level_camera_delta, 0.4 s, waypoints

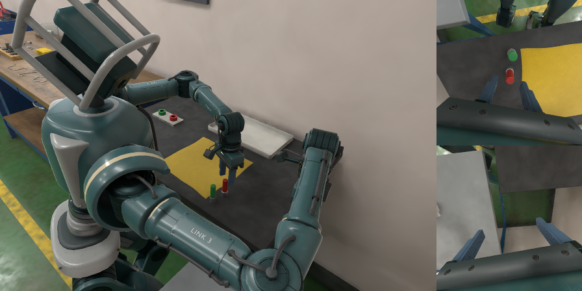R 230 531 482, 0 100 -1, 53 1 85, 110. L 56 621 717, -1 100 0, -48 -1 88, 46. Base. Camera 710, 3 57 82, 100 -4 0

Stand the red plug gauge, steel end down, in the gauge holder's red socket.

L498540499500500500489 B500500500
